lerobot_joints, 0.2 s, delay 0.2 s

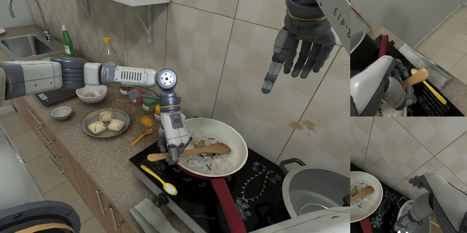R joints 106 37 -70 90 -107 96 -131, 513 -137 473, 0 0 -100, 100 0 0, 96, tips 15 -12 123, 21 106 124, 4 106 125, -13 107 122, -28 104 102. L joints 67 31 -76 81 107 -78 -60, 396 41 179, -16 5 -99, 30 95 0, 11, tips 17 -28 107, 19 -62 108, 6 -45 63, -10 -43 56, -22 -41 51. Torso joints 720. Camera 97 -234 648, 60 51 -61, 69 -72 7
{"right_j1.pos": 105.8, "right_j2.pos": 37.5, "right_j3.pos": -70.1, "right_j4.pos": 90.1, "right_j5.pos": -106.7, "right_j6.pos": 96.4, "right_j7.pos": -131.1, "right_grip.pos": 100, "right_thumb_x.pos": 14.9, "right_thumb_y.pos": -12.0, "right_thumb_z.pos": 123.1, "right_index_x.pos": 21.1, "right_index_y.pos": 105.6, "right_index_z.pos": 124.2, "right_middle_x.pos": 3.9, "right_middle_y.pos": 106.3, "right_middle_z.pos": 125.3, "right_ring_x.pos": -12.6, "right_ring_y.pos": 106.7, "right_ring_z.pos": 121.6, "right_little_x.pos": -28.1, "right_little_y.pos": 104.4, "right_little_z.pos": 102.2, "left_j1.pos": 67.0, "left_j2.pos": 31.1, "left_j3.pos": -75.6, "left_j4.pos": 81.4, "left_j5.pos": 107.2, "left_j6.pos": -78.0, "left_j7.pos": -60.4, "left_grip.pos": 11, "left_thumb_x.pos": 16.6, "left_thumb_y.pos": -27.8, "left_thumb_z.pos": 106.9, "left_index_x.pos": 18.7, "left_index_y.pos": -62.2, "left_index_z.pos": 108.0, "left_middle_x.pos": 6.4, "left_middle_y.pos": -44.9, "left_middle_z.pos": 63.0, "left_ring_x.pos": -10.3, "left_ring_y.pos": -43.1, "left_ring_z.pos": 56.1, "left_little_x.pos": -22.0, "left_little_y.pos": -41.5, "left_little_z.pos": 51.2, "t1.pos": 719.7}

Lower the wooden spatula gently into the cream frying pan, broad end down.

{"right_j1.pos": 105.8, "right_j2.pos": 37.5, "right_j3.pos": -70.1, "right_j4.pos": 90.1, "right_j5.pos": -106.7, "right_j6.pos": 96.4, "right_j7.pos": -131.1, "right_grip.pos": 100, "right_thumb_x.pos": 14.9, "right_thumb_y.pos": -12.0, "right_thumb_z.pos": 123.1, "right_index_x.pos": 21.1, "right_index_y.pos": 105.6, "right_index_z.pos": 124.2, "right_middle_x.pos": 3.9, "right_middle_y.pos": 106.3, "right_middle_z.pos": 125.3, "right_ring_x.pos": -12.6, "right_ring_y.pos": 106.7, "right_ring_z.pos": 121.6, "right_little_x.pos": -28.1, "right_little_y.pos": 104.4, "right_little_z.pos": 102.2, "left_j1.pos": 67.0, "left_j2.pos": 31.1, "left_j3.pos": -75.6, "left_j4.pos": 81.4, "left_j5.pos": 107.2, "left_j6.pos": -78.0, "left_j7.pos": -60.4, "left_grip.pos": 11, "left_thumb_x.pos": 16.6, "left_thumb_y.pos": -27.3, "left_thumb_z.pos": 107.0, "left_index_x.pos": 18.6, "left_index_y.pos": -62.7, "left_index_z.pos": 108.0, "left_middle_x.pos": 6.4, "left_middle_y.pos": -45.0, "left_middle_z.pos": 63.0, "left_ring_x.pos": -10.5, "left_ring_y.pos": -43.4, "left_ring_z.pos": 55.9, "left_little_x.pos": -21.4, "left_little_y.pos": -41.0, "left_little_z.pos": 51.6, "t1.pos": 719.7}
